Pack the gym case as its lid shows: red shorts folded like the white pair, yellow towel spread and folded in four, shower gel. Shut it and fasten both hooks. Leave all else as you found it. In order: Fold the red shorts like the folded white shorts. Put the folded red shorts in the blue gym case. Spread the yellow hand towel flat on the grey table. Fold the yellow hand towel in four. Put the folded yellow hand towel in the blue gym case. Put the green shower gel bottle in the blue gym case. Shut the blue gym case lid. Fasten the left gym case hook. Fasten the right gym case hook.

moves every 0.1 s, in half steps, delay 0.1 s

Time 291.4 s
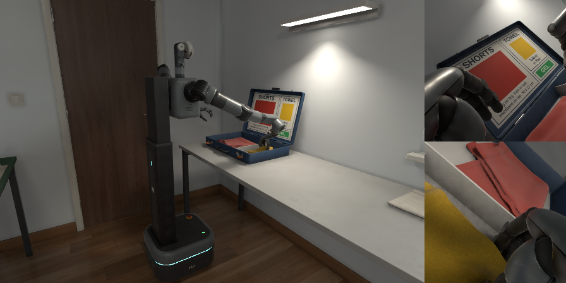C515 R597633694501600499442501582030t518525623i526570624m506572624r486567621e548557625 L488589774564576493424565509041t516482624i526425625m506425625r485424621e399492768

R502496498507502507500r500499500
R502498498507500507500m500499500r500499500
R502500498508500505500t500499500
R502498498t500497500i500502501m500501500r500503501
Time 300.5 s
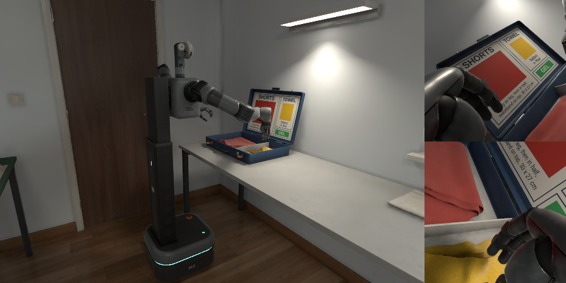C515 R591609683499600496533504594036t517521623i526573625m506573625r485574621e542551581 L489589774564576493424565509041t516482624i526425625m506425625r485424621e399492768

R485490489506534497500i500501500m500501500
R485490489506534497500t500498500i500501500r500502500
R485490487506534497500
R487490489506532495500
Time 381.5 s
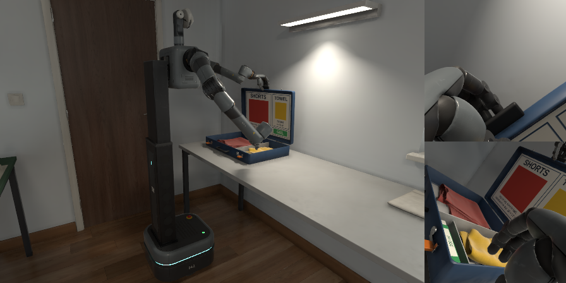C515 R568602613503590544506456590040t517519623i526575625m506575624r485575621e502516554 L598524738542588524425548456029t517476624i526430625m506430625r485430621e481478759

L471502484t501488497i499507498m500503499r500502500
L471502484t501485497i499509498m500505499
L473500486502500500500t501488497i499507498r500504500
L475500486t501491497i499507498m500503499r500505500
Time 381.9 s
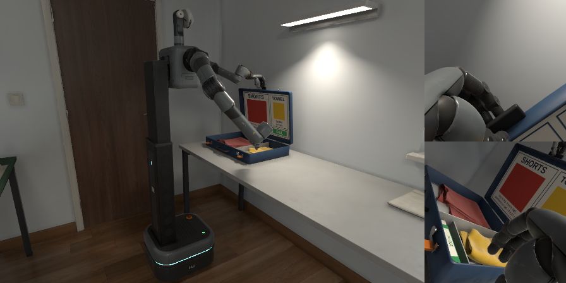C515 R568602613503590544506456590040t517519623i526575625m506575624r485575621e502516554 L592524734542588524425548456014t518464621i525436624m506433624r486432621e478478761

L473504484t499511503i500496502m500499501r500501500
L473504484t499515504i501494502m500499501
L473504484t499512504i500495502e496494506
L473504484t499504501i500499500
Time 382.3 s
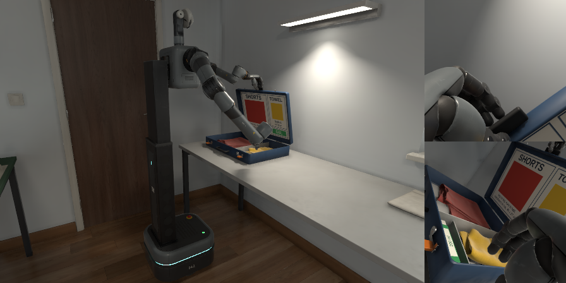C515 R568602613503590544506456590040t517519623i526575625m506575624r485575621e502516554 L586524731542587524425549456021t517471623i525434625m506434624r486434621e476478763

L473506484i500501500m500501500r500501500
L475506486t500498500
L475508486i500502500m500502500
L475508486t500498500i500501500
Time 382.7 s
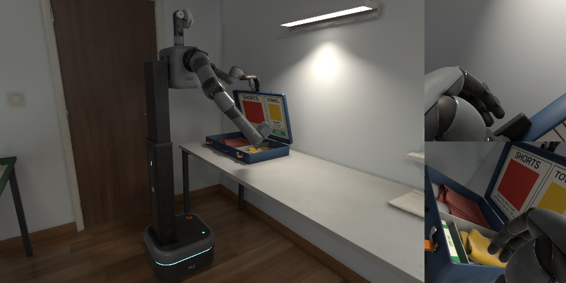C515 R568602613503590544506456590040t517519623i526575625m506575624r485575621e502517554 L580526727542587524425549456022t517473624i525435625m506435624r486435621e474478765

L475508484t500496499i500501500m500499500r500504500
L475508486t500498499i500501500m500501500r500501500
L479508488t500498499e498500502
Le498494502
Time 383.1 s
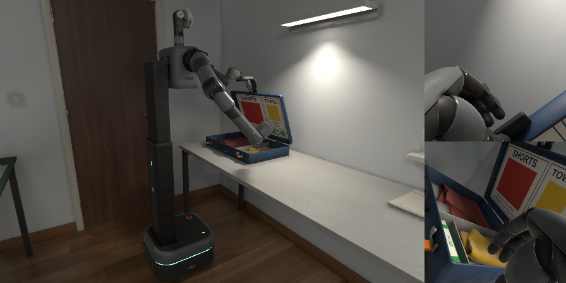C515 R568602613503590544506456590040t517519623i526575625m506575624r485575621e502517554 L575527724542587524424549456019t517471624i525436625m506435624r486437621e473480765

hold
hold
hold
L489506493t500501500i500497500m500497500r500497500
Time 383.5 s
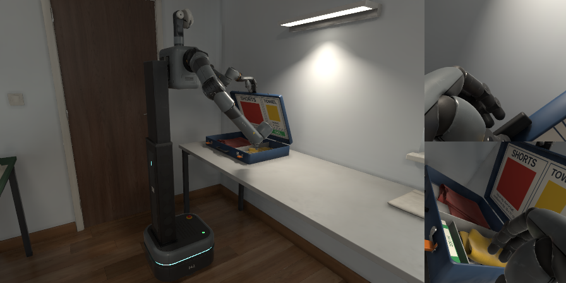C515 R568602613503590544506456590040t517519623i526575625m506575624r485575621e502517553 L574528724542587524424548456019t517471623i525436625m506436624r486436621e473479765

L477514484t500502500i500496500m500496500r500496500
L472518480502502498500t500504500i500496500m500495500r500496500
L471518482m500497500
L471518484502500498500t501505500i500496500m500497500r500496500
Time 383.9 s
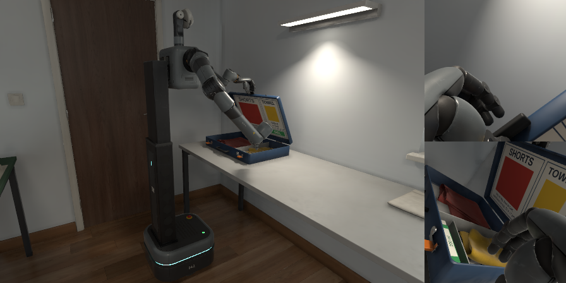C515 R568602613503590544506456590040t517519623i526575625m506575624r485575621e502517553 L569531720543587525425550457027t516475623i525432625m506431624r486432621e472482766

L473518484502500498500i500497500r500497500e498510500
L473518484502502498500t500506500i500496500m500496500r500496500e498508500
L473520484500502496500t500504500e498510500
L469524481500502496500t500505500i500496500m500496500r500496500e498514500
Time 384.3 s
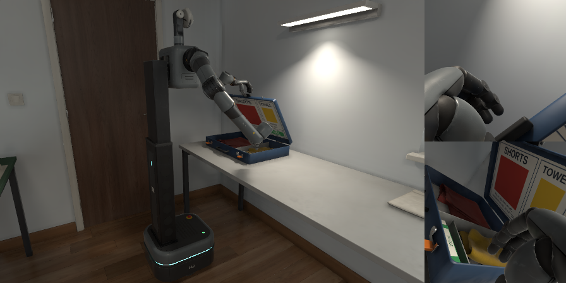C515 R568602613503590544506456590040t517519623i526575625m506575624r485575621e502516554 L563534717545586525425551458036t517481624i526429625m506429624r485428621e472483766

L467524481502502496500t500503500
L467526481502502496500t500503500i500496500m500496500r500496500
L469528481502502496500t500502500i500497500
L469530481502504496500t500502500i500497500m500496500r500497500
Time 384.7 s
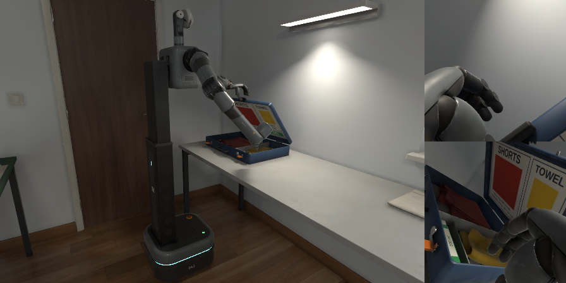C515 R568602613503590544506456590040t517519623i526575625m506575624r485575621e502516554 L556540712548584526426554460046t517487624i526424625m506424624r485424621e472487766

L469530481502504496500t500502500i500497500m500497500r500497500e500520494
L469530481502502496500i500497500m500497500r500497500e505516492
L469532481502502496500
L467538481502502496500t499498499
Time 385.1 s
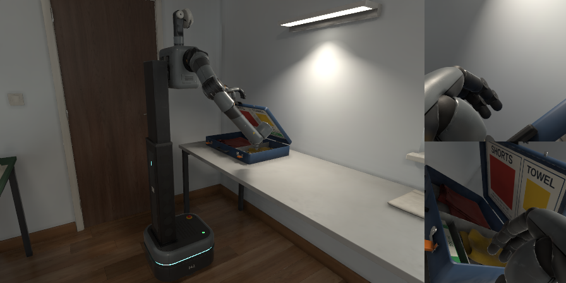C515 R568602613503590544506456590040t517519623i526575625m506575624r485575621e502517554 L549546708551582526427557463053t517491624i526421625m506421624r485421621e472492764

L466542479502502496500t499497499i500499500m500499500r500499500
L464546479502504494500t499496499
L466546479502504494500t499496500e503530484
L465548481502502494500t499496500e506530480
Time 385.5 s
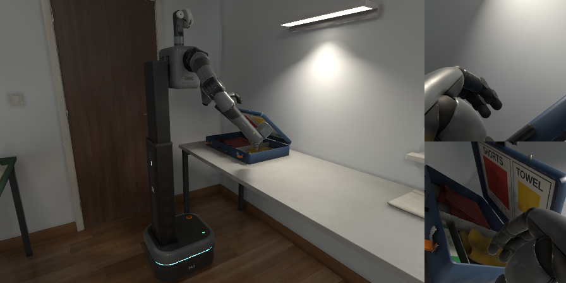C515 R568602613503590544506456590040t517519623i526575625m506575624r485575621e502516554 L541557702555579526429561466053t517489623i527420625m506420624r484420621e472500761

L467550481502502494500
L469552481502504496500t499496500
L471552484502504496500t500496501
L473554486502504494500
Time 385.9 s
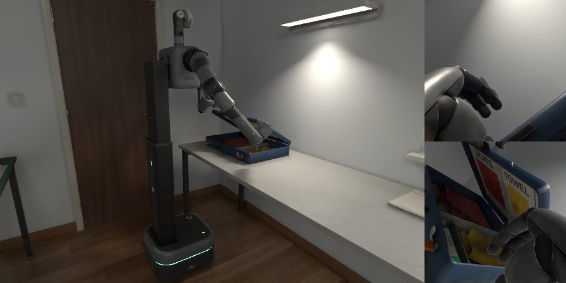C515 R568602613503590544506456590040t517519623i526575625m506575624r485575621e502516554 L534568698559576526431565469052t516488623i527420625m506419624r484420621e471509757

L475554486502502494500t500496501e479552482
L479548488502502496500t500496500e467556485
L481544490502502496500e465550487
L485542491502504496500e465544487
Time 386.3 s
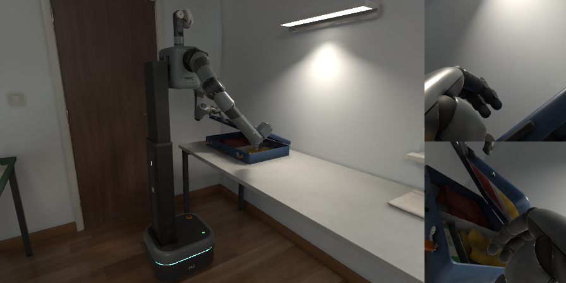C515 R568602613503590544506456590040t517519623i526575625m506575624r485575621e502517554 L529578695562574527432568471051t517487624i527420625m506419624r484420621e467518754

L485544491500504496500e467540485
L487544493500502496500e477532484
L487544493502502496500
L489542493502504494500e481528482
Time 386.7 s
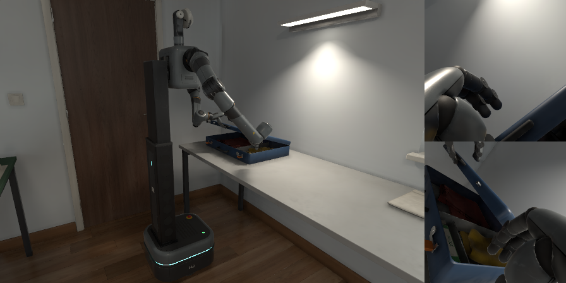C515 R568602613503590544506456590040t517519623i526575625m506575624r485575621e502517554 L525589693565571527434571474051t517487624i527420625m506419624r484420621e460528749

L490544495e471532482
L490546495500502496500
L490544495500504496500
L492544497502504496500
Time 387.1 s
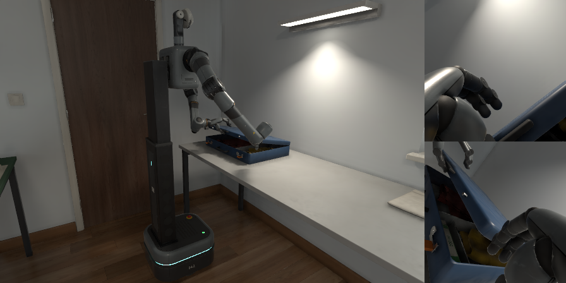C515 R568602613503590544506456590040t517519623i526575625m506575624r485575621e502516554 L523598691569568526436573476051t517487624i527420625m506419624r484420621e456534744

L494542498502502496500
L496528500t500497499
hold
hold
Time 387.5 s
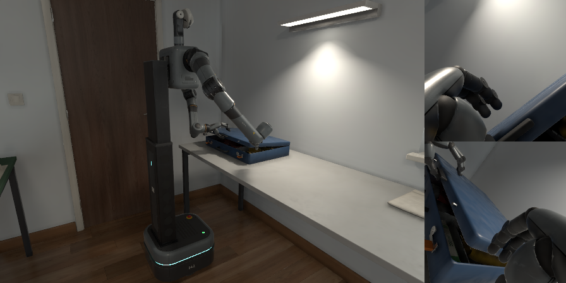C515 R568602613503590544506456590040t517519623i526575625m506575624r485575621e502517554 L522604691570566526438575478051t517487623i527420625m506419624r484420621e454537741

hold
L500502500
L498506500
L498508500498502500500t499498500
L498510500
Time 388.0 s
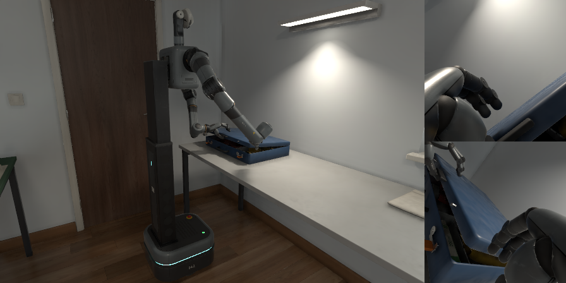C515 R568602613503590544506456590040t517519623i526575625m506575624r485575621e502517554 L522605691570566526438575477051t517487623i527420625m506419624r484420621e454537740

L498510500500500500500t499498501
L498510500
L498510500
L498510500t499496500
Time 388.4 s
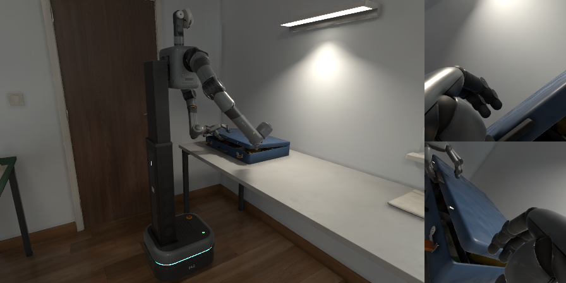C515 R568602613503590544506456590040t517519623i526575625m506575624r485575621e502517554 L522608690571566525438575477052t517488624i527420625m506419624r484420621e453539738

L500510500
L500510500
L500512502
L500512502t499496500
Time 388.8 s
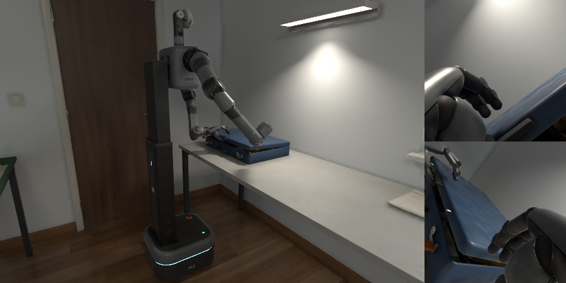C515 R568602613503590544506456590040t517519623i526575625m506575624r485575621e502517554 L522610690571566525438575477052t517488624i527420625m506419624r484420621e453539737

L500510500e486508495
L500510500
L500510502
L500510502t500496499
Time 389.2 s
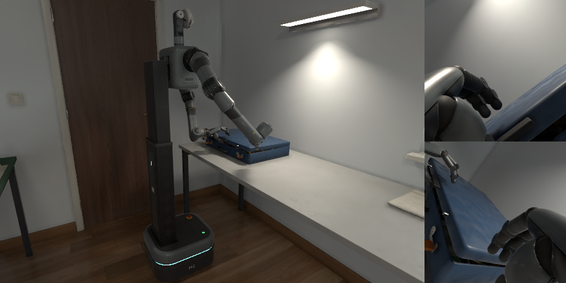C515 R568602613503590544506456590040t517519623i526575625m506575624r485575621e502516554 L521613690570566525438575477052t516488624i527420625m506419624r484420621e451541735

L500510502
L500510500
L500508500t500496500
L500506502
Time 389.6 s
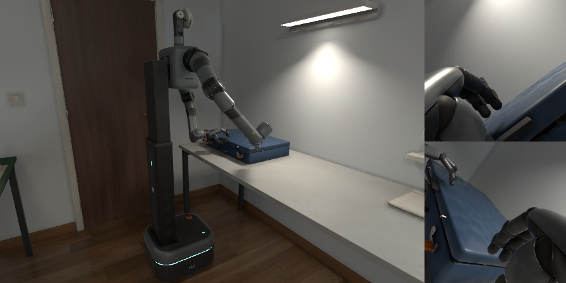C515 R568602613503590544506456590040t517519623i526575625m506575624r485575621e502517554 L521615690570566525438575477051t517487623i527420625m506419624r484420621e450542734

L500506502
L502508500
L502508500
L500508500t500498500e486508495
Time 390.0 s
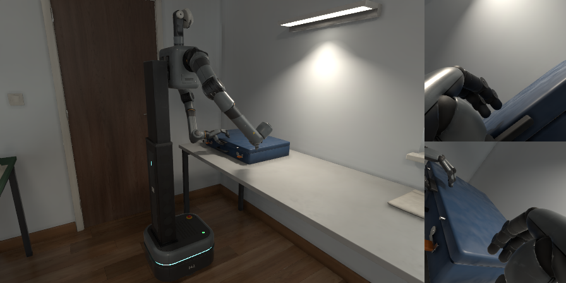C515 R568602613503590544506456590040t517519623i526575625m506575624r485575621e502516554 L521617690571566525438575477049t517486623i527420625m506419624r484420621e450542733

L500508500t500499500e482510495
Lt500501500
L500502500
Lt500502500
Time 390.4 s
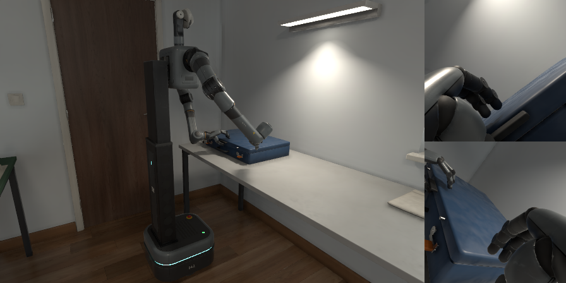C515 R568602613503590544506456590040t517519623i526575625m506575624r485575621e502517554 L521618690570566525438575477048t517484623i527420625m506419624r484420621e448544732

Lt500502500
Lt500502500
R496500500498500498500 L490498497
R492500499496498496500 L481496492
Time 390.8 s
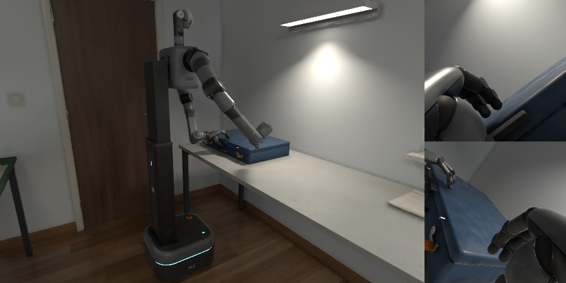C515 R568602613503590544506456590040t517519623i526575625m506575624r485575621e502517554 L521618690570566525438575477050t517486623i527420625m506419624r484420621e448544732

R490502499495496494500 L475494490
R488502499495496494500 L473494492
R484506499495500492500 L465494505502502504500
R478510500493504489500 L458494523503504510500
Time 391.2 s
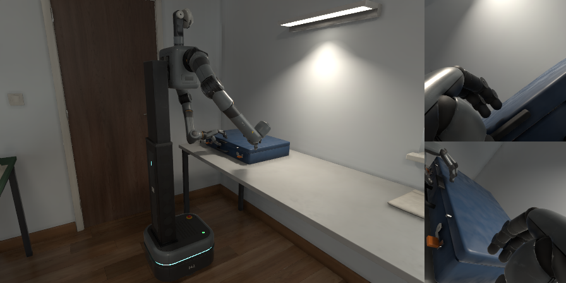C515 R565603613507591540502460592040t517519623i526575625m506575624r485575621e499515552 L515617689570567525436574478051t517487623i527420625m506419624r484420621e445544734

R474512504493506485500 L453492534505506512500
R472510504493506485500 L451490538505506514500
R472512502493506485500 L449490538507506515500e485472555
R474514500493504485500 L451492536507508515500e488470549
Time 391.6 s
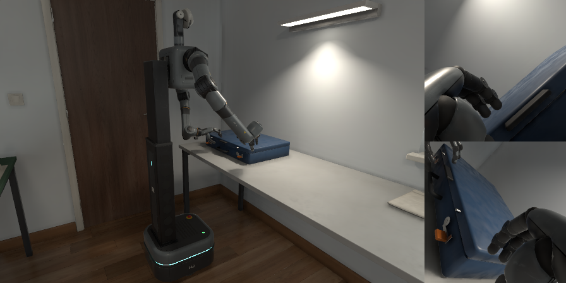C515 R560606613519592534502465594040t517519623i526575625m506575624r485575621e491515549 L503615697563574525428567484051t517487623i527420625m506419624r484420621e441539747

R474514500491504485500 L455492534507508513500e486470547
R474514500491506485500 L453492536509506513500e484470545
R474512502493506485500 L453492538509506515500e480470543
R472512504493504485500 L453492538509508515500e464470541
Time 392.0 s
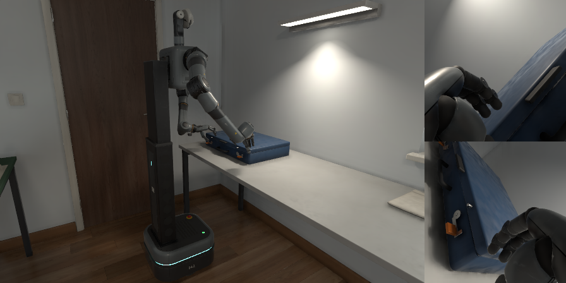C515 R554609613530591528503470595040t517519623i526575625m506575624r485575621e481516549 L493613705556579526420560492051t517487623i527420625m506419624r484420621e437532757

R474512504491502485500 L457496537511508515500e463472535
R477512506491502485500 L463502535515508515500e468474527
R479512506493502485500 L469506534517508517500e468476523
R481512506493502485500 L471508534517508517500e472476524
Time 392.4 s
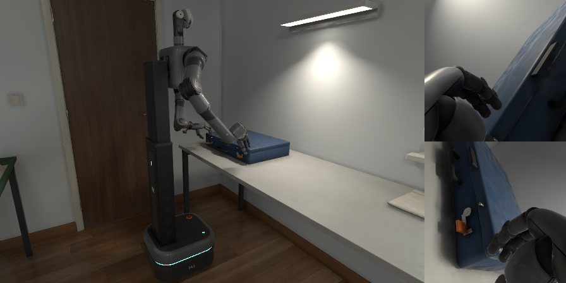C515 R550611614539589522501475597040t517519623i526575625m506575624r485575621e475517550 L485613712549582530414551502051t517487623i527420625m506419624r484420621e431527762

R481512506493502485500 L471506534517510515500
R481512508493502485500 L471506534517510515500e482474521
R479512508491502485500 L471506534519510516500e472476518
R479510508491500485500 L471506534519510516500e473478516
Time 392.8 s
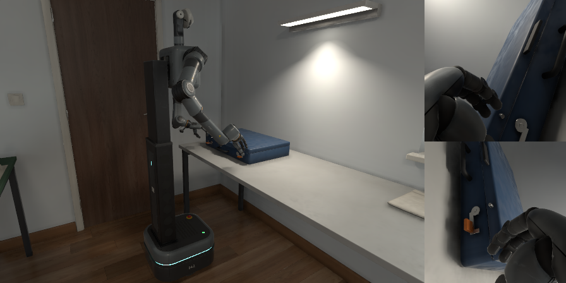C515 R546614615550585517500480598040t517519623i526575625m506575624r485575621e466520553 L478615719542583538409539514051t517487623i527420625m506419624r484420621e426522767

R479512508493500487500 L471506534521512514500e475478514
R479512506493500487500 L473506534521512514500e473480512
R479512506493500485500 L473508534521512514500e477482510
R481512508491502485500 L475506534521514512500
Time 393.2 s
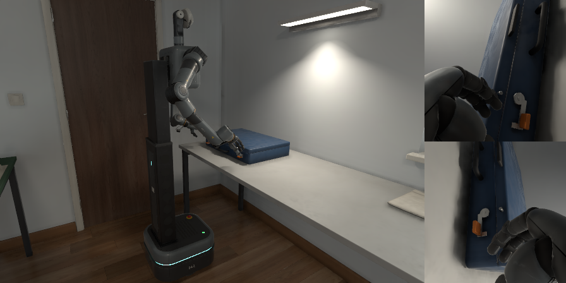C515 R542616617560580511499487599040t517519623i526575625m506575624r485575621e455524560 L471616728536580548408524529051t517487623i527420625m506419624r484420621e419516771

R481512508491500485500 L475506534523514510500
R479512508493500485500 L475508534523514510500
R479514508493500485500 L475508532523514510500e478488504
R479514508493500485500 L475506530523516508500e476490502
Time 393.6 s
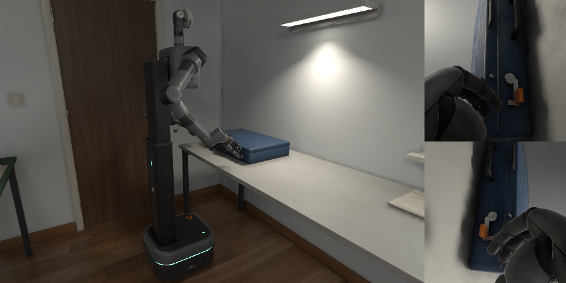C515 R538619619568573507498493600040t517519623i526575625m506575624r485575621e445527568 L466618736537573558410511543051t517487623i527420625m506419624r484420621e416513772

R486508505495500490500 L482504521516510505500
R494504503 L493502509506504502500
hold
hold
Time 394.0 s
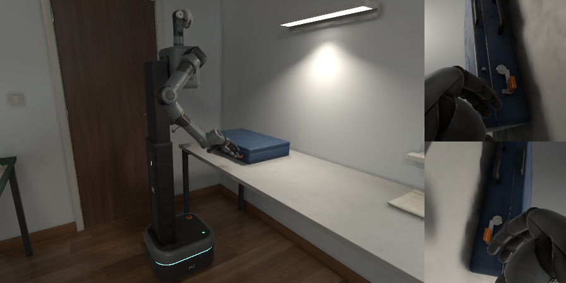C515 R536620620572569505498495600040t517519623i526575625m506575624r485575621e442528572 L463618739538570561413506548051t517487623i527420625m506419624r484420621e415512773

hold
hold
R498498500
hold
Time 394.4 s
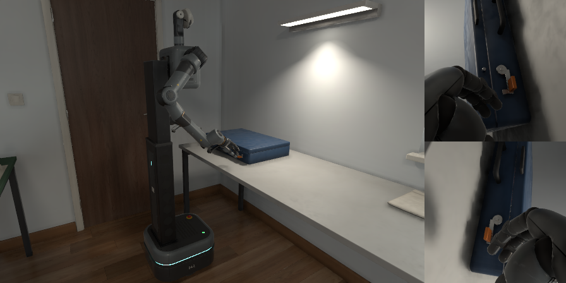C515 R536620620572570505498495600040t517519623i526575625m506575624r485575621e442528572 L463618739538570561412506548051t517487623i527420625m506419624r484420621e415512772

hold
hold
Rt508503501i501507500m500502501
R500498500t534520496i502523499m500514503r499507501
Rt551541483i505546489m500540501r498524500
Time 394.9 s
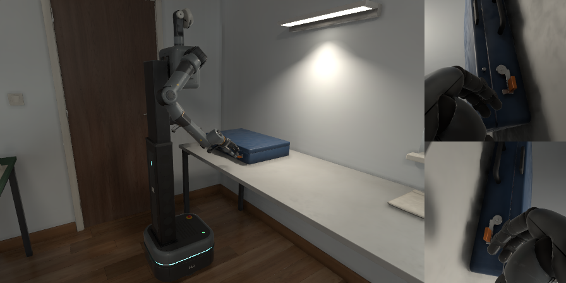C515 R536620620572570505498495600040t518519624i526576625m506575625r485575621e442528572 L463618739538570561412506548051t517487623i527420625m506419624r484420621e415512772

Rt545560466i506554478m500567484r495553489
Rt514565456i505544475m500557480r494556479
Rt490549465r496542478
Rt490524482m500511490r498516488
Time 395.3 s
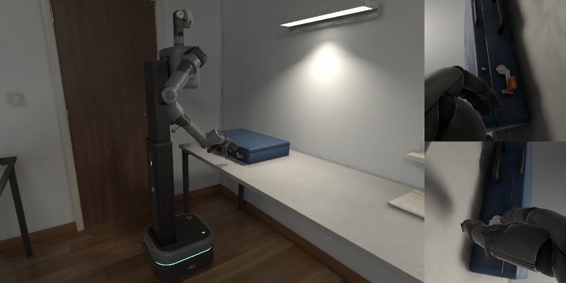C515 R536620620572570505498495600043t575575594i532632607m506637616r480623614e442528572 L463618739538570561412506548051t517487623i527420625m506419624r484420621e415512772

Rt494506497i500499500m500500499
Rt496495507i499492508m500466517r502486510
Rt488489514i498479517m500414508r506436517
Rt480483515i497475518m500398467r509402485
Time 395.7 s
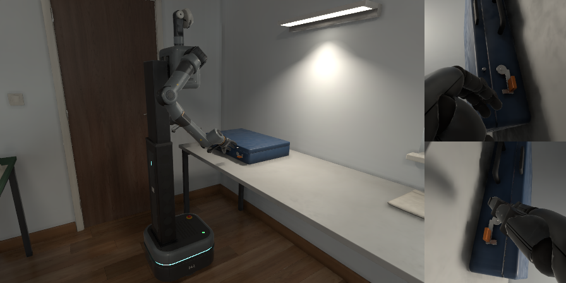C515 R536620620572570505498495600024t563598579i533638602m506640612r479637604e442528572 L463618739538570561412506548051t517487623i527420625m506419624r484420621e415512772

Rt478485511i498481512m500428441r507415453
Rt484489505i499490505r503458441
Rt491494502i499494503
Rt497496502m500500494
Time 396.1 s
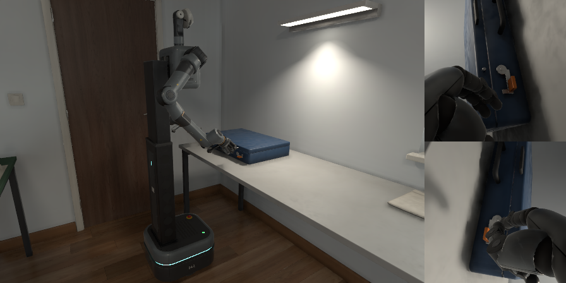C515 R536620620572570505498495600000t540581594i530614619m506540571r487537573e442528572 L463618739538570561412506548051t517487623i527420625m506419624r484420621e415512772

Rt498498502i500497501m500501498r500500496
Rt499498501 Lt508497501i501493500m500498501r500499500
Rt499499499 Lt534480498i502480498m500486502r499492500
Lt552457484i504459489m500461499r498477499
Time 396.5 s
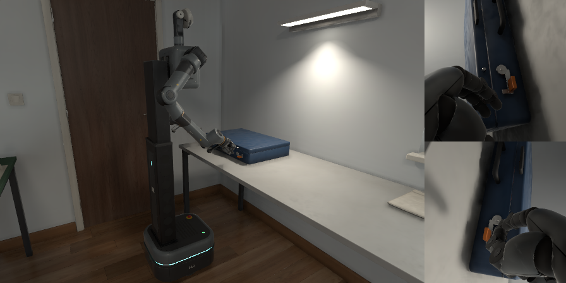C515 R536620620572570505498495600000t536578595i529609621m506540565r487537559e442528572 L463618739538570561412506548051t518486624i527419625m506419625r484420621e415512772

Lt547437466i505451479m500442486r496455490
Lt516430455i504461478m500444476r495451482
Lt490447464i502480485r496461479
Lt488474481i501493493m500487489r498484489
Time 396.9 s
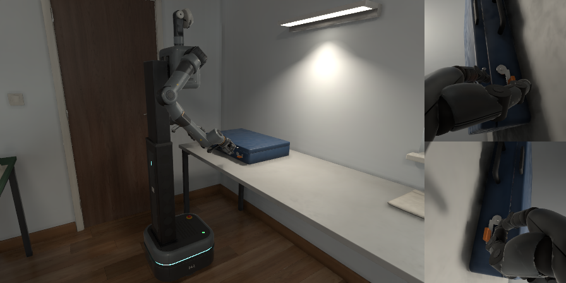C515 R536620620572570505498495600000t536577594i529610620m506541565r487537559e442528572 L463618739538570561412506548045t577428595i532368608m506363615r480378614e415512772

Lt489492496i500500501m500499500
Lt496505507i499509508m500535520r502517511
Lt489511514i498516513m500588512r506565516
Lt481517516i498520515m500606470r508597483
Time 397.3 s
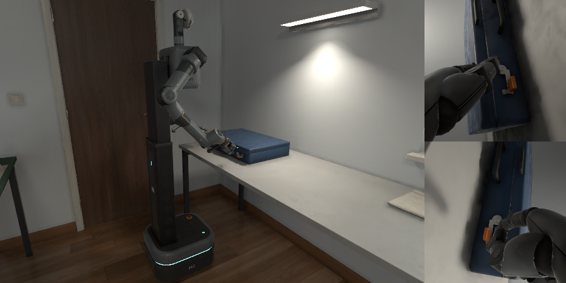C515 R536620620572570505498495600000t536577594i529610620m506541565r487537559e442528572 L463618739538570561412506548020t561403580i532367607m506367618r480370609e415512772

Lt478515512i498518510m500575441r506583451
Lt483511505i499511505m500528448r503542445
Li499505502
Lt497504502i500500499m500499493
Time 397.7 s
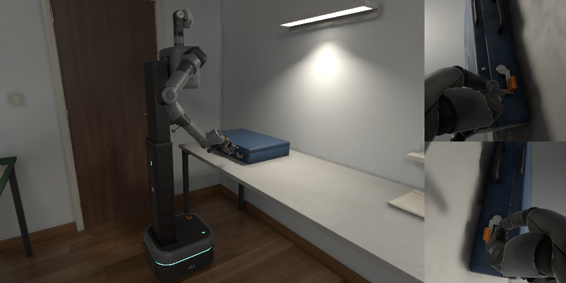C515 R536620620572570505498495600000t536577594i529610620m506541565r487537559e442528572 L463618739538570561412506548000t538420594i529391622m506460568r487464568e415512772

Lt499502500i500498498r500499494
R500504500500498500500 L500504498502500500500t499501502i500497498
R502508502500498498500 L502508498504502500500t499500499i500497498
R504508504500498496500 L504510498i500496497
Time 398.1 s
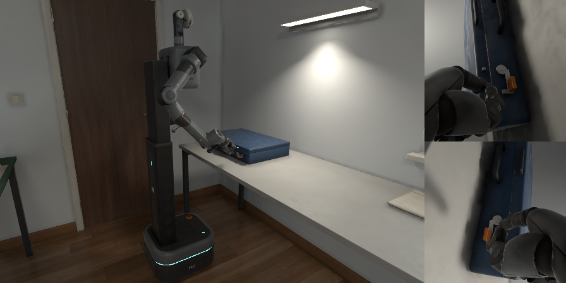C515 R536620620572570505497495600000t536577594i529610620m506541565r487537559e442528572 L463618739538569561412505548000t536422595i529394623m506460564r487463561e415512772

R504508504 L504510498502502498500i500496497r500499499
R504508502498498498500 L502512498502502498500
R504510502498498496500 L502512498504502500500
R504510502 L504510498
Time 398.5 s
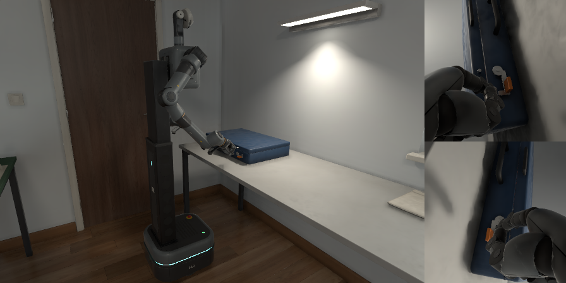C515 R537622620573568506495496600000t536577594i529610620m506541565r487537559e443530575 L464621738539568562413505550000t536422594i529394623m506460564r487462559e416515771

R504510502498498498500 L504510498502502500500
R506508504498498498500 L504510498502502498500
R504508504500498498500 L504510498504502498500
R504510502500498496500 L502512498
